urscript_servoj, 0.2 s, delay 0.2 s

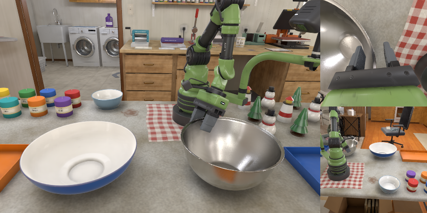R joints -58 38 141 -119 32 2, 192 161 107, 46 -8 -88, -35 -93 -10, 47. Camera 714 469 426, -67 -62 -40, -69 73 2
servoj([-1.0067, 0.6589, 2.4600, -2.0750, 0.5547, 0.0376])
rq_move(129)

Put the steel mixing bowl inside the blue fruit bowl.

servoj([-1.0058, 0.6612, 2.4588, -2.0792, 0.5558, 0.0406])
rq_move(229)
